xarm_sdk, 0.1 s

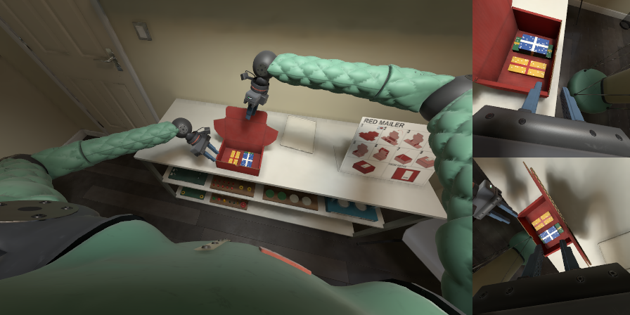R 701 77 296, -7 16 -98, 92 -38 -12, 33. L 569 226 115, -2 -64 -77, -100 4 0, 37. Base. Head 12 54. Camera 134 20 761, 56 12 -82, 21 -98 0
right.set_servo_cartesian([700.9, 77.3, 295.6, -172.9, -7.1, 66.8])
right.set_gripper_position(252)
left.set_servo_cartesian([568.7, 225.6, 115.1, 179.9, -40.0, -92.0])
left.set_gripper_position(286)
base.move(0.0, 0.0, 0.0)
head.move(12.4, 54.2)

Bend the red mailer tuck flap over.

right.set_servo_cartesian([733.8, 85.2, 315.6, -172.9, -9.2, 82.4])
left.set_servo_cartesian([568.2, 225.4, 115.1, 179.9, -40.0, -91.9])
head.move(12.4, 54.1)
